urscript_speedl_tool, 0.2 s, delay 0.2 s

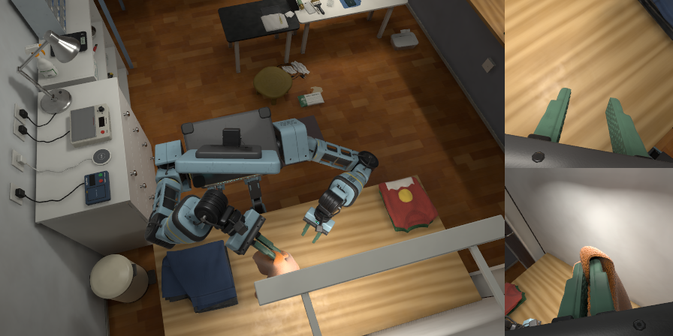R 53 913 191, 78 39 -48, -52 -2 -86, 5. L 228 1384 357, -29 86 -42, -81 1 59, 41. Base. Camera 2414, 0 90 44, 100 1 0

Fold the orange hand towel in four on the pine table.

speedl(in_tool([0.073, -0.002, -0.034, 0.00, 0.00, 0.00]), a=5) # right
rq_move(240) # right
speedl(in_tool([0.040, -0.001, -0.068, 0.00, 0.00, 0.00]), a=5) # left
rq_move(161) # left
set_base([0.000, 0.000, 0.00])
